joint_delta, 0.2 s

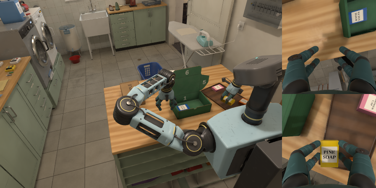R joints 117 68 -119 122 -90 69 -64, 452 -240 963, 22 11 -97, 45 -89 0, 43, tips 18 -28 131, 19 31 131, -19 30 131, -19 -29 131. L joints 133 56 -119 119 -70 82 -48, 420 200 1052, 10 -3 -99, -26 -97 0, 50, tips 19 33 131, 19 -34 131, -19 -34 131, -19 32 131. Torso joints 684. Base. Camera -305 473 1756, 78 -14 -62, -24 -97 -8

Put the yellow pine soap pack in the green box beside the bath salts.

R481402556431597502292485t500509498i500485497m500485497r500514497 L500500500500500500500501t500501501i500500500m500500500r500501500
